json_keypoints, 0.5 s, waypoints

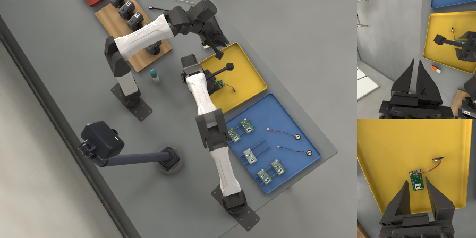R 353 91 30, 26 -8 -96, -22 -98 2, 42. L 427 110 252, 51 -27 -82, -76 30 -57, 13. Camera -77 -453 1834, 11 29 -95, 72 -68 -12
{"right": {"points": [322.1, 100.1, 145.7, 359.6, 121.1, 29.5, 345.9, 60.7, 30.6]}, "left": {"points": [365.9, 142.9, 350.4, 414.6, 115.3, 243.0, 439.7, 105.6, 261.9]}}

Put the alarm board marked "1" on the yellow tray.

{"right": {"points": [321.9, 104.0, 219.5, 367.2, 141.5, 110.5, 353.9, 82.2, 101.8]}, "left": {"points": [365.9, 142.7, 350.3, 414.5, 115.1, 242.8, 439.7, 105.3, 261.8]}}
